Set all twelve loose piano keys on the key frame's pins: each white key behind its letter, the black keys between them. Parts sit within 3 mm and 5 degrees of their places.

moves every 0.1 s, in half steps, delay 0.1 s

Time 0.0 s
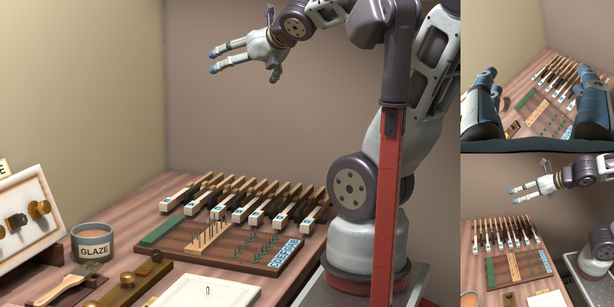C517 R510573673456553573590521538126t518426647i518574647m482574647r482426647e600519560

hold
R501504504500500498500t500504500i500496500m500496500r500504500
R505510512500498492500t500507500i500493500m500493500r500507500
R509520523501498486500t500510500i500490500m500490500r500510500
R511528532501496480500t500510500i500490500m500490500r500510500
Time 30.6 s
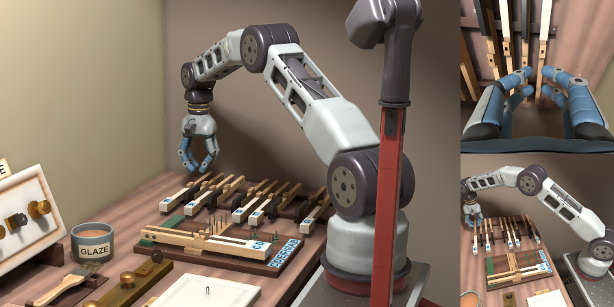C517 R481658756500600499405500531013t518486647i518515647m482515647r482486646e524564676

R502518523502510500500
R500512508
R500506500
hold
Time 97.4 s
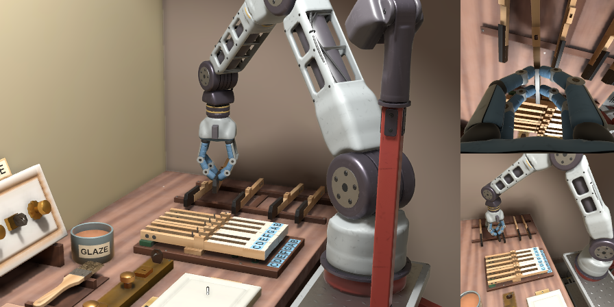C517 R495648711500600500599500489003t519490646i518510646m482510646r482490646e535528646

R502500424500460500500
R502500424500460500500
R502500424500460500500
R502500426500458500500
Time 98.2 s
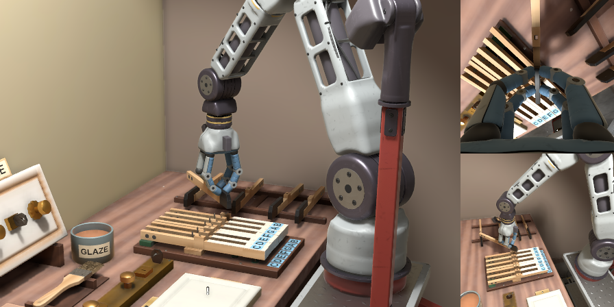C517 R496648680500600501589500546003t519490646i518510646m482510646r482490646e540518627

R502500424500460500500
R502500424500460500500
R502500426500458500500
R502502426498458500500
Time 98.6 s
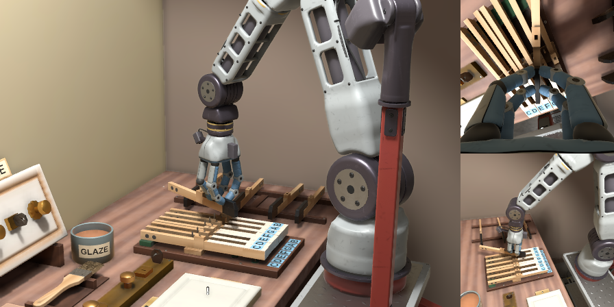C517 R496648664500600501572499569003t519490646i518510646m482510646r482490646e542515619

R502504426498460500500
R503508429500462502500
R504508435500466502500
R502510449500472500500
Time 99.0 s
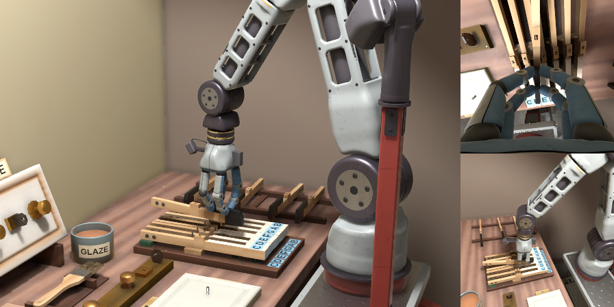C517 R496649649499600501550499587003t519490646i518510646m482510646r482490646e545513612

R500510467500482500500
R500510485
R501508496
R500504500498500500500
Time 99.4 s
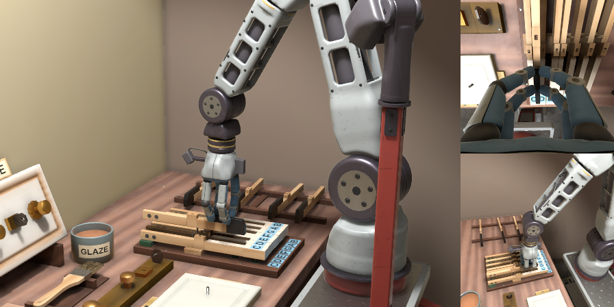C517 R497651642499600501537499593003t519490646i518510646m482510646r482490646e545512609

R500502500
hold
hold
hold
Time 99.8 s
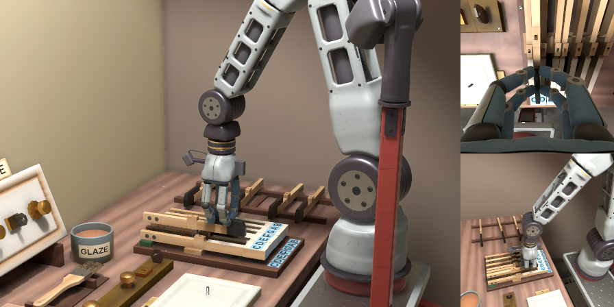C517 R497651642499600500537500593003t519490646i518510646m482510646r482490646e544512610

R498500500
R496502499500502502500
R496504499498504501500
R500506500
R500506500500500500500
R500508500
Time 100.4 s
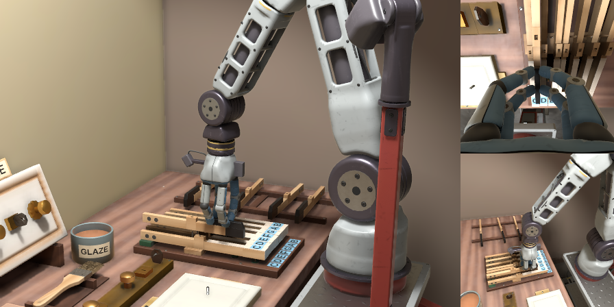C517 R496652642499600499539501592003t519490646i518510646m482510646r482490646e544513610

R500510500t500516491r500523488
R500512500
R500512500
R500512500
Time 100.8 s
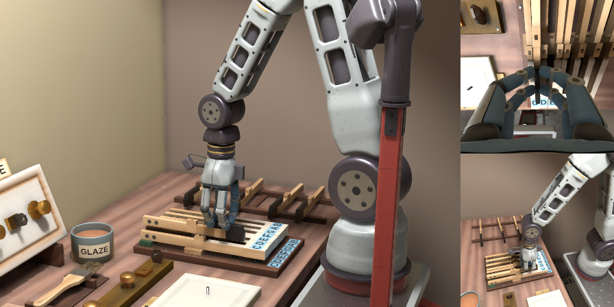C517 R496654642499600499538501592003t519491645i518510646m482510646r482490646e541513612

R500510500
R500510500
R498512500500500498500
R498512500
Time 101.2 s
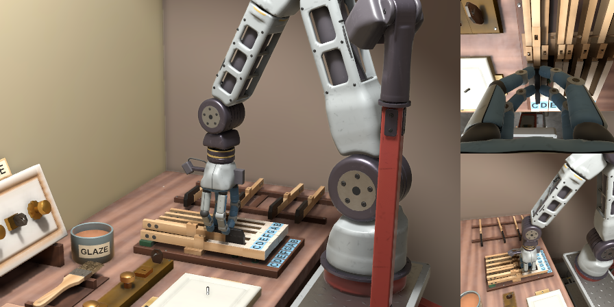C517 R496656642499600500538501592003t519491645i518510646m482510646r482490646e540514613

R498512500
R500510500498500500500
R500512502
hold
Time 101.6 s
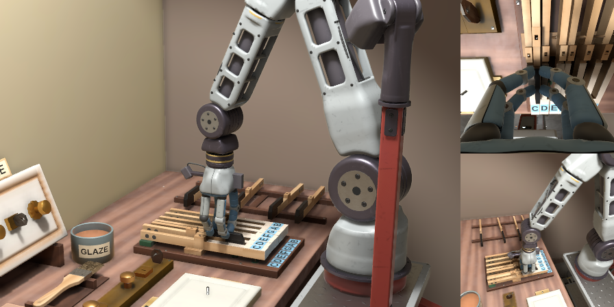C517 R496659641500600499538501592003t519491645i518510646m482510646r482490646e537515614

hold
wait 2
Rt500512494i500482491m500482491r500518492
R500500500t500504498i500493498m500493498r500506498
Rt500499500i500501500m500501500r500499500
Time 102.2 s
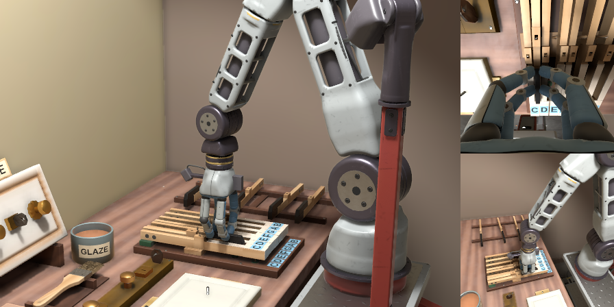C517 R496660642500600499538501592004t519490646i518510646m482510646r482490646e536516615

hold
hold
Rt500499500i500500499m500500499r500500499
Ri500501500m500501500r500499500
hold
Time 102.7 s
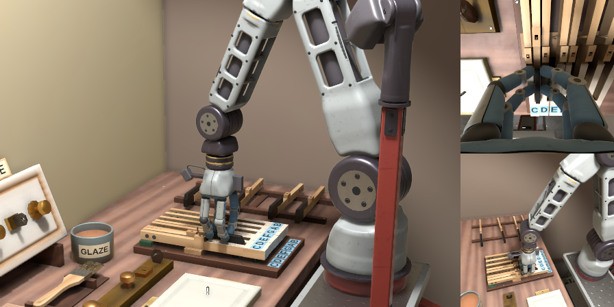C517 R496660642500600499538501592008t519488646i518512646m482512646r482488646e536516615

Ri500501500m500501500r500499500
Rt500499500i500501500m500501500r500498500
Rt500498500i500502500m500502500
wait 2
R500492500t500499501m500501501
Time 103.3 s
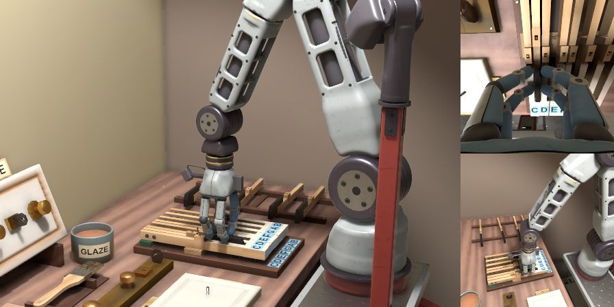C517 R496660642500600499538501592012t519486646i518514646m482514646r482486646e536516615

R502484500500502500500
R507476512500508500500r500499500
R512474526500516500500
R521476540500528500500
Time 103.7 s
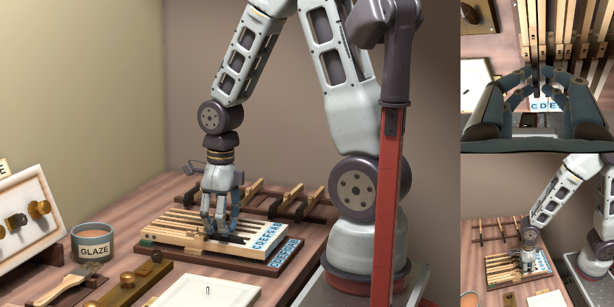C517 R497656643500600499541501591014t519485647i518515646m482515647r482485646e539515614

R529484550500536500500
R533492558500540498500
R532496562502540499500
R532498562502540499500
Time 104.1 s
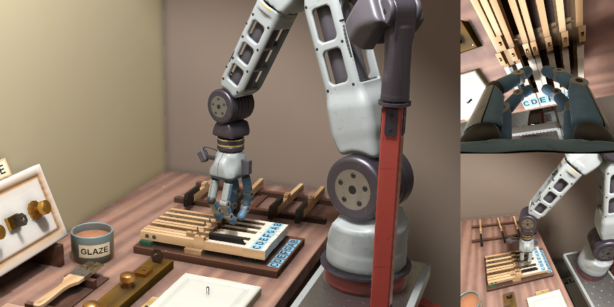C517 R503653655500600499565501576014t519485647i518515646m482515647r482485646e544514617

R534500560500540500500
R534500560500542500500
R532500562500542500500
R532500562502540499500
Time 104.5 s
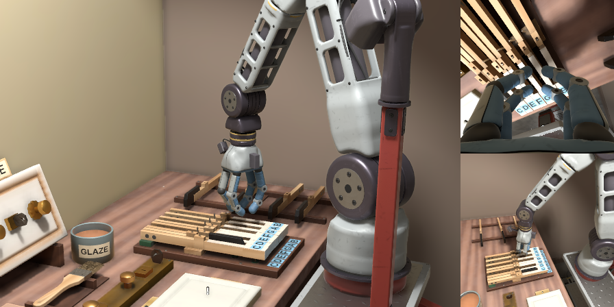C517 R510653666500600499583501556014t519485647i518515646m482515647r482485646e545515621

R532500562502540499500
R533500560500540498500
R532500562500540500500
R533500560502540500500
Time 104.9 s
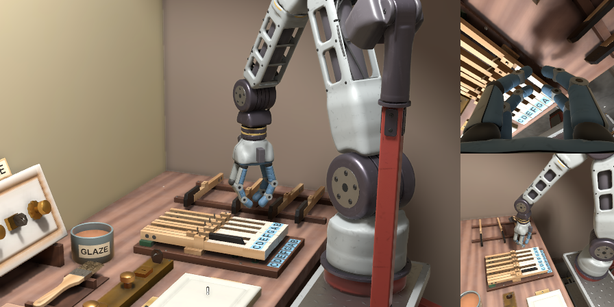C517 R517653680500600499596501527014t519485647i518515646m482515647r482485646e548517629

R534500560502542500500
R532500562500542498500
R532502562500540498500
R532502562500540498500
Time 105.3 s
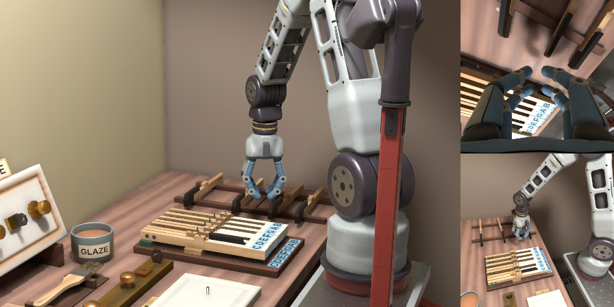C517 R523653691500600499600500502014t519485647i518515646m482515647r482485646e549518634

R534504560502540500500
R533510560502540500500
R531512557500538500500
R525516548500532498500
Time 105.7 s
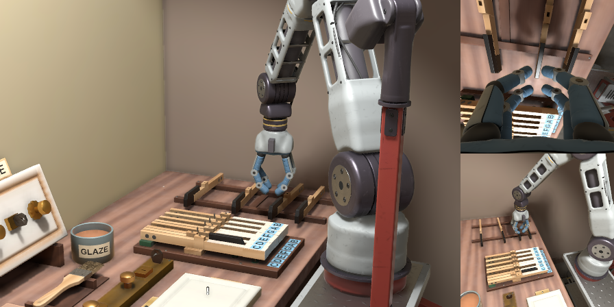C517 R530655704500600500596500474014t519485647i518515646m482515647r482485646e551521642

R518518535500524498500
R510516519
R504512507500504500500
R500506500
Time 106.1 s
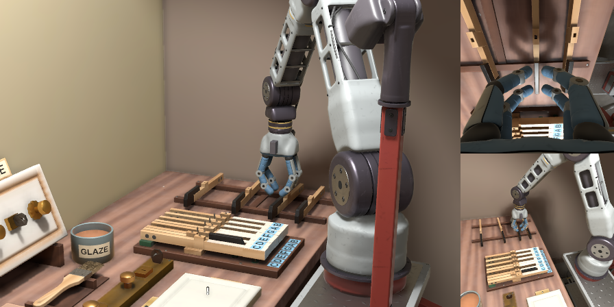C517 R533658710500600500592500460014t519485647i518515646m482515647r482485646e552525649

hold
hold
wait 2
R498512500
R496522499
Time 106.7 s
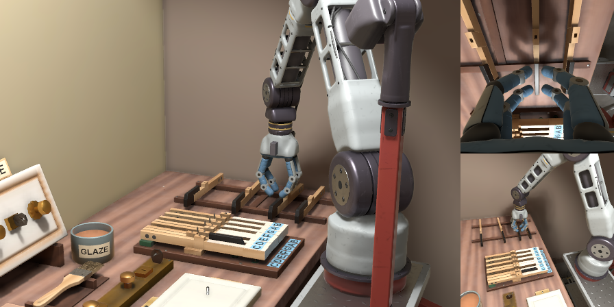C517 R533659710500600500592500460014t519485647i518515646m482515647r482485646e552525649

R498528500
R500524500
R500518500
R500512498
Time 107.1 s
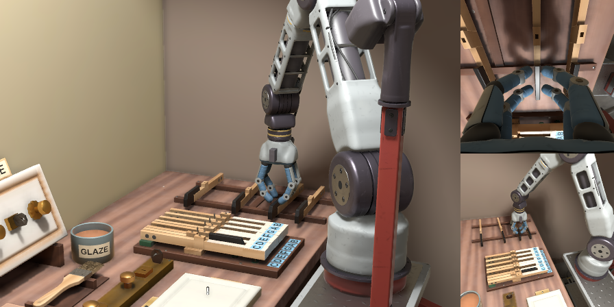C517 R533663710500600500592500460014t519485647i518515646m482515647r482485646e551527652

R500506500
R500504500
hold
hold
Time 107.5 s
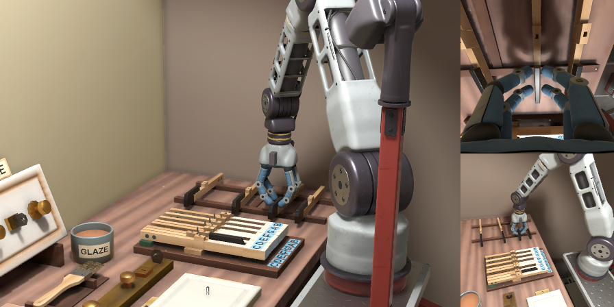C517 R533665710500600500592500460014t519485647i518515646m482515647r482485646e550528653

hold
Rt500504500i500498501m500496500r500502501
Rt500506500i500496501m500494500r500504501
Ri500496500r500504500
Rt500506500i500494500m500494500r500506500
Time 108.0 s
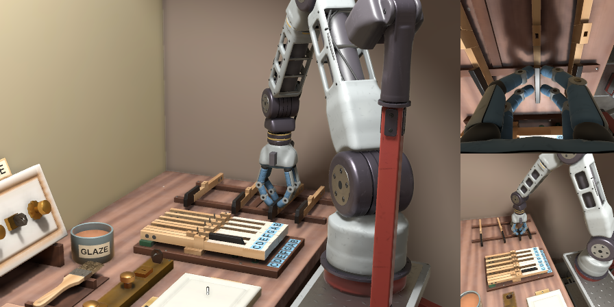C517 R533665710500600500592500460007t519489647i518512647m482511647r482487647e550528653

Rt500500499i500498499m500499499r500503499
Rt500508496i500489495m500489495r500511495
Rt500514492i500479489m500479489r500520490
Rt500520490i500473485m500473485r500526486
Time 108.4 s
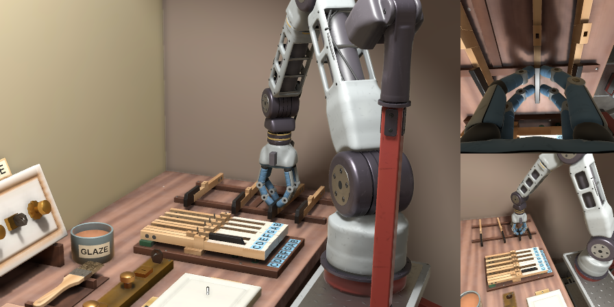C517 R533665710500600500592500460005t519490647i518511647m482510647r482489647e550528653

R500496500i500474486
R500490500t500518491
R500476500
R500464500
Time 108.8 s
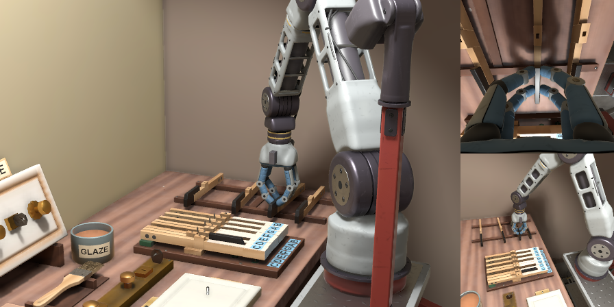C517 R533664709500600500592500460003t519491646i518511646m482510646r482490646e550528652

R497450495502496500500
R492444484502488500500
R483446469500478500500
R476456457500468500500
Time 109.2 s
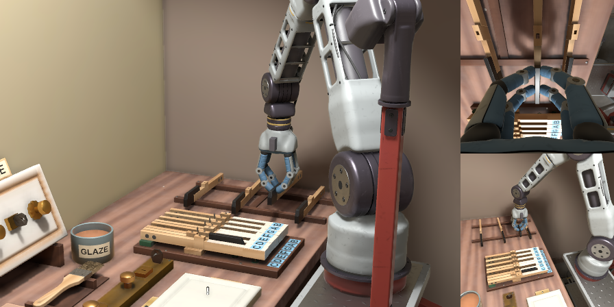C517 R532654707500600500594500465003t519491646i518511646m482510646r482490646e552523645

R471466450500462500500
R472478446500460500500
R470488445500460500500
R470494445500458500500
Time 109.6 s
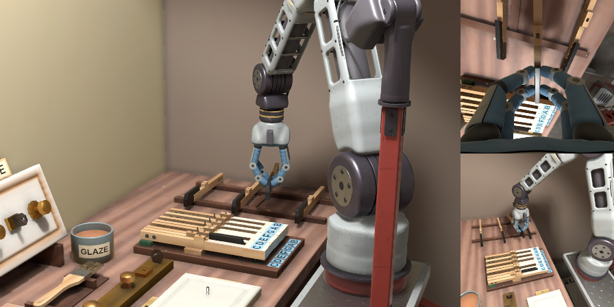C517 R526648697500600500600500491003t519491646i518511646m482510646r482490646e552518635

R470498445500458500500
R470500445500458500500
R470500445500460500500
R470500445500460500500
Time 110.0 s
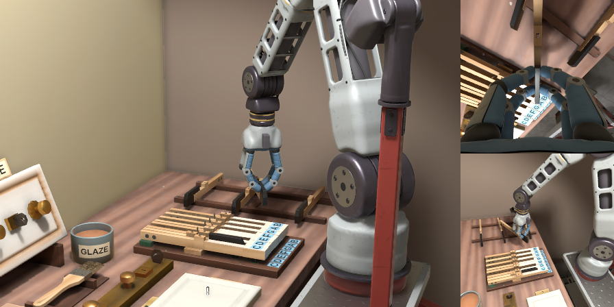C517 R520647686500600501598500521003t519491646i518511646m482510646r482490646e551516628

R470500445500458500500
R468500445500458500500
R470500445500458502500
R470500445500460502500
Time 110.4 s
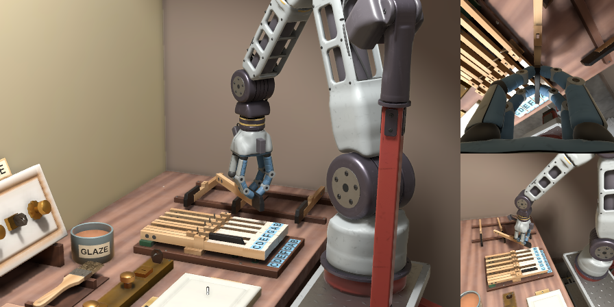C517 R513647673500600501586500552003t519491646i518511646m482510646r482490646e549514621

R470500445500460502500
R468498445500458500500
R470500445500458500500
R470502445500460500500
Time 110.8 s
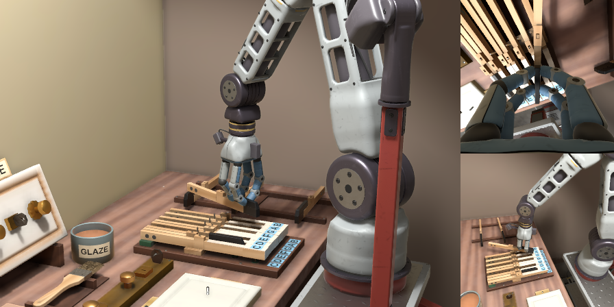C517 R507647663500600501570500572003t519491646i518511646m482510646r482490646e549513617

R472506446500460502500
R472508446500460502500
R474508454500464502500
R478510464498472500500
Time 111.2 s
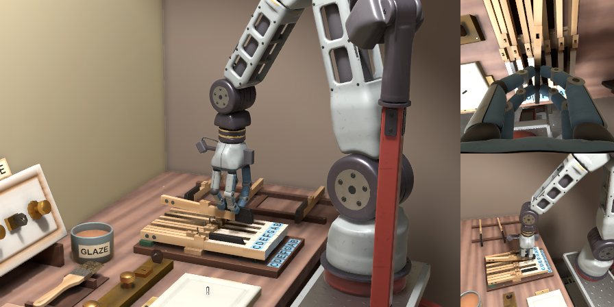C517 R501648652499600501547500588003t519491646i518511646m482510646r482490646e548512612

R487510476498482500500
R493508488
R499506498500498502500
hold
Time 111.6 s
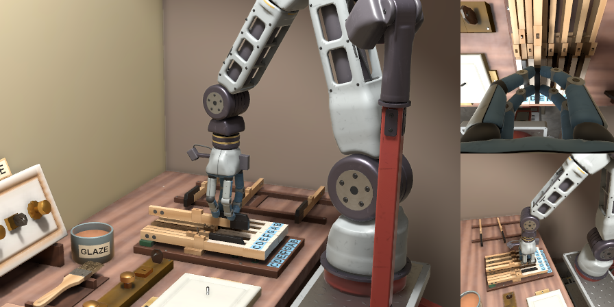C517 R499650648500600500537500593003t519491646i518511646m482510646r482490646e545512612

R502502500
R500502500
hold
hold
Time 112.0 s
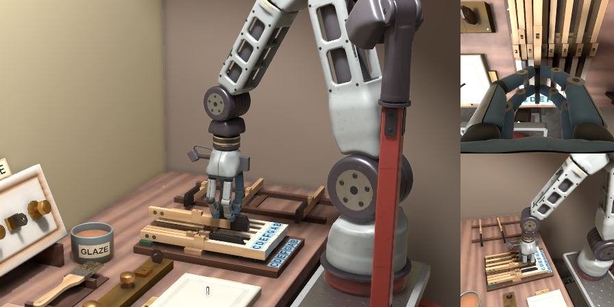C517 R499651648499600500537501593003t519491646i518511646m482510646r482490646e545513612

hold
R500502500
R502506499502498500500
R502510499502496500500
R500508498
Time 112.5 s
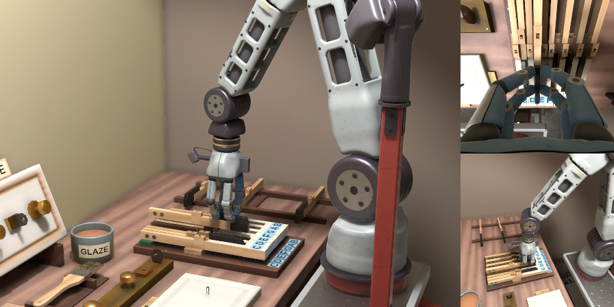C517 R499652648499600500536500593003t519491646i518511646m482510646r482490646e545513612

R500508500
R500508500
R500510500
R500512500
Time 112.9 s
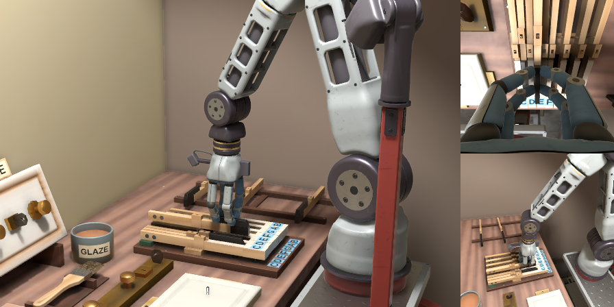C517 R499654648499600501535500594003t519491646i518511646m482510646r482490646e543513613

R500512500
R500512500500500500500
R500510500
R500512500
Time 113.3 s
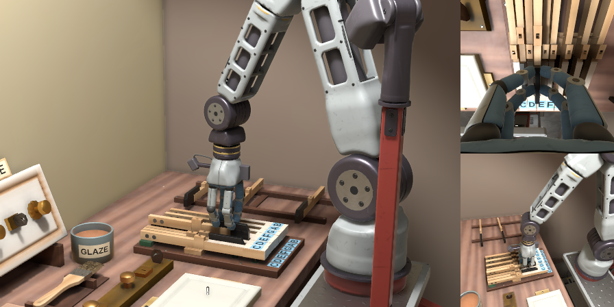C517 R499656648499600500535500594003t519491646i518511646m482510646r482490646e541514615

R500512500499500498500
R498512500
R498510501
R500510500
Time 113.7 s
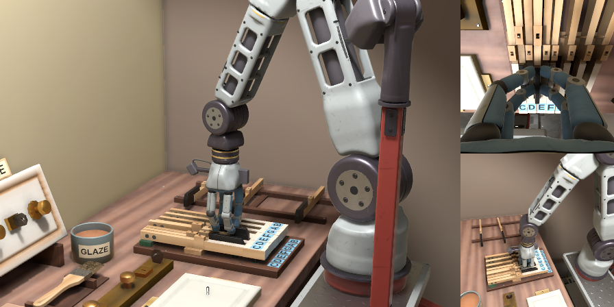C517 R499659648500600500535500594003t519491646i518511646m482510646r482490646e538515617

R500508500
R500504500
hold
hold
R500500500t500516493i500476488m500476488r500523488
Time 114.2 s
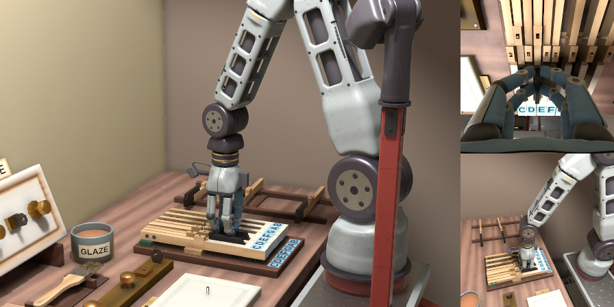C517 R499660648500600500535500594003t519491646i518511646m482510646r482490646e538516618

Rt500507497i500489495m500489495r500511495
Rt500500499i500500501m500500501r500500501
Rt500499500i500501500m500501500r500499500
hold
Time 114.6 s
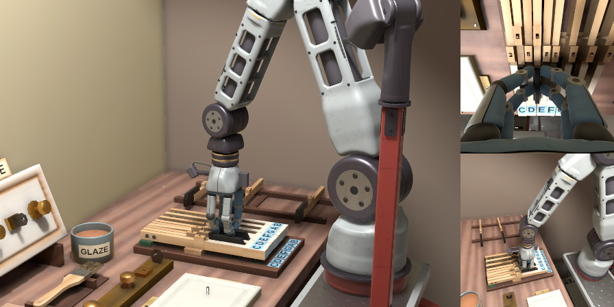C517 R499660648500600500535500594006t519490647i518512647m482511647r482489647e537516618

Rt500499500i500500499m500500499r500500499
Rt500499499i500501499m500501499r500499499
Rt500497499i500503499m500503499r500497499
hold
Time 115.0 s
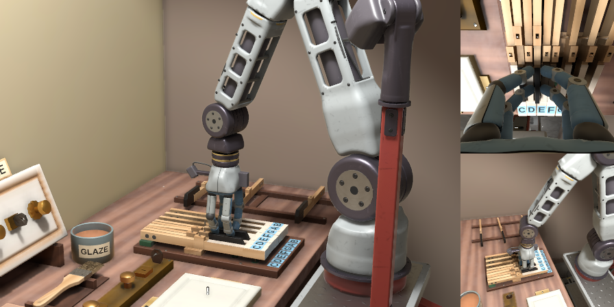C517 R499660648500600500535500594010t519488646i518513646m482512646r482487646e538516618

Rt500498500i500502500r500498500
Ri500500501
hold
Ri500499500r500499501
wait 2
R500492500r500499501
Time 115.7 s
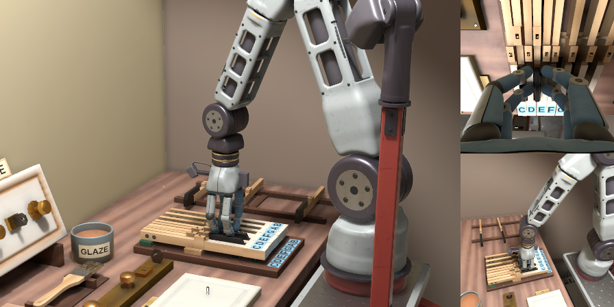C517 R499660648500600500535500594012t519486646i518514646m482515646r482486646e538516618

R500484502500502500500
R501478513500508500500
R504476526500516500500m500500501
R506478543500526500500t500499501
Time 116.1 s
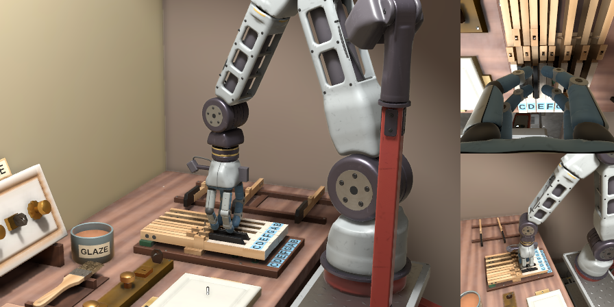C517 R500656650500600500540500592012t519486646i518514646m482515646r482485647e541515617

R507482555500534500500
R509490562500538498500
R509496564500540500500
R507500564500540500500
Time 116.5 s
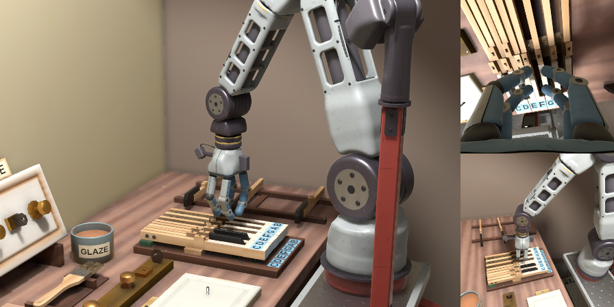C517 R501653662500600499562500578013t519485647i518514646m482515647r482485647e542515621

R509500564500540500500
R509500564502540499500
R509500564502540500500
R507500564500540500500
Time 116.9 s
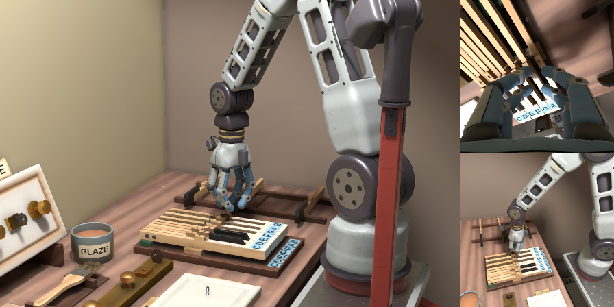C517 R503654674500600500580500561013t519485647i518514646m482515647r482485647e541517626

R509500562500540500500
R509502564500538498500
R509500564502538500500
R509500564502540500500
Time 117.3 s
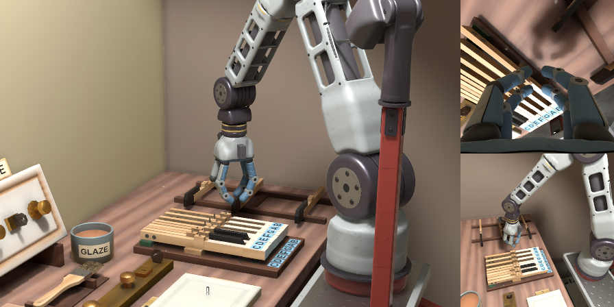C517 R505654687500600499593500536013t519485647i518514646m482515647r482485647e541520633

R509498562502540500500
R507500564500540500500
R509500564500540500500
R508502566500540498500
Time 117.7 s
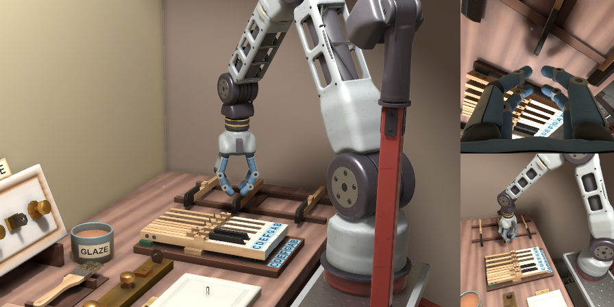C517 R506654700500600500600500508013t519485647i518514646m482515647r482485647e541523640

R509504564500538498500
R507510564500538500500
R508512560502536500500
R506516549502530500500
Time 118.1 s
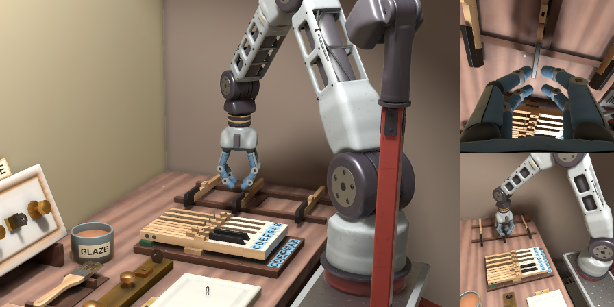C517 R508655713500600499598500481013t519485647i518514646m482515647r482485647e540528649

R505516536502522500500
R503514519500514500500
R500510506
R498506500
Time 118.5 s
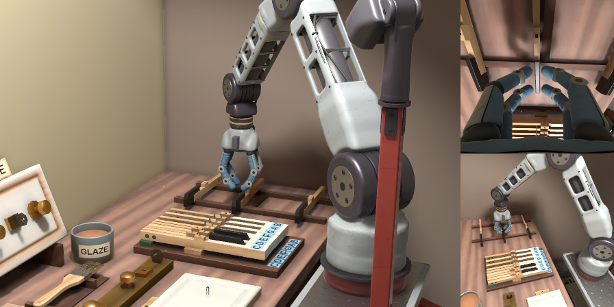C517 R509658719500600500594500467013t519485647i518514646m482515647r482485647e540532655

R498504500
R500502500
R500502500
hold
hold
